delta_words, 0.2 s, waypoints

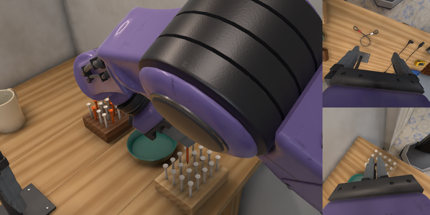R 28 414 427, 67 74 1, 2 0 -100, 10. L -223 302 172, 0 100 0, -56 0 -83, 94. Camera 557, -4 62 78, 100 6 0

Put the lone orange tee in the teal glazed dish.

R right 1 up 36 tipaway 0 close 2 L right 0
